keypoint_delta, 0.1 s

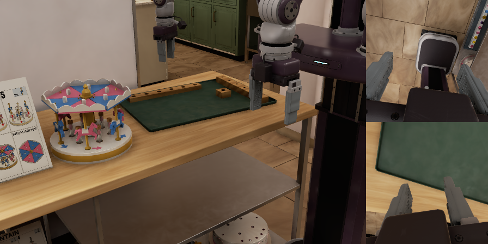R -72 424 1613, 1 100 0, 52 -1 85, 48. L 191 359 880, 0 100 0, -58 0 81, 94. Base. Camera 1466, -1 40 92, 100 2 0

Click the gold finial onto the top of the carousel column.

done
